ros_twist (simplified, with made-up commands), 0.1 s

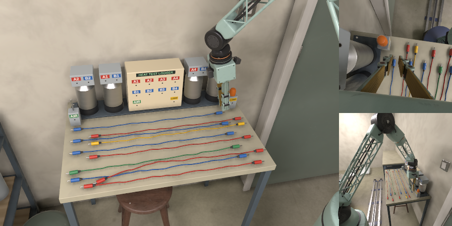R 269 -648 62, -22 1 -98, 1 100 0, 24. Base. Camera 772 299 847, -20 -75 -63, -97 22 4

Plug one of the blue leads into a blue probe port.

twist: {linear: {x: 0.023, y: -0.001, z: -0.023}, angular: {x: 0.00, y: 0.00, z: 0.00}}
gripper: {position: 0.024}
cmd_vel: {linear: {x: 0.000, y: 0.000}, angular: {z: 0.00}}
